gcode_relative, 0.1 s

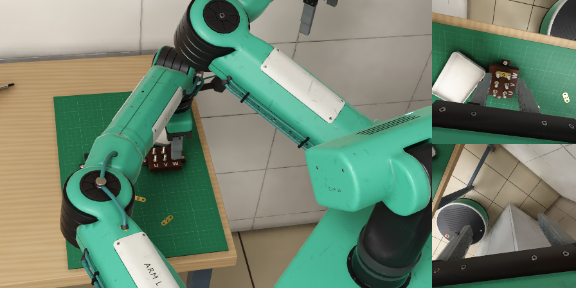R 408 -573 1110, 0 0 -100, 0 -100 0, 110. L 539 -279 884, -3 -3 -100, -71 71 0, 41. Camera 23 565 1969, 30 -61 -73, -83 -54 10

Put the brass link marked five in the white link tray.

T2 G91 G1 X0.0 Y-0.3 Z-6.2
